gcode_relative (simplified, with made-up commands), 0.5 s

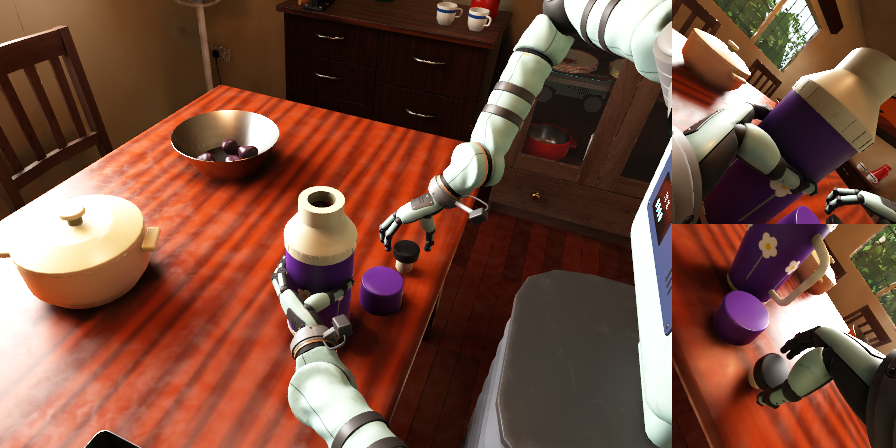R 350 -306 62, -1 0 -100, 93 36 0, 62, tips 13 1 105, 18 76 105, 3 76 105. L 446 -106 129, -5 -100 3, -100 5 0, 81, tips 13 12 102, 18 -98 99, 3 -98 101. Base. Camera 227 407 674, 28 -73 -63, -92 -38 4

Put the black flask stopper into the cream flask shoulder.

T1 G91 G1 X0.0 Y-0.4 Z-7.5 A0.0 B0.0 C0.0 S47.4
T1 M100 (thumb) 0.1 3.5 0.0
T1 M100 (index) -0.1 -7.3 0.0
T1 M100 (middle) 0.1 -6.9 0.0
